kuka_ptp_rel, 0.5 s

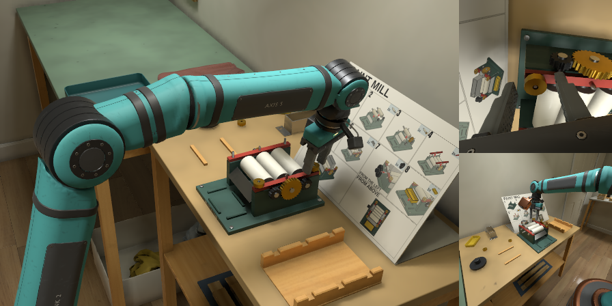R joints -18 12 86 12 84 -106, 724 265 112, -10 19 -98, -84 -54 -1, 45. Camera 280 -737 844, 20 81 -55, 97 -23 1

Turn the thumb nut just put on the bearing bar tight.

PTP_REL {A1 -2.16, A2 1.51, A3 -2.16, A4 -6.83, A5 4.15, A6 -43.96}
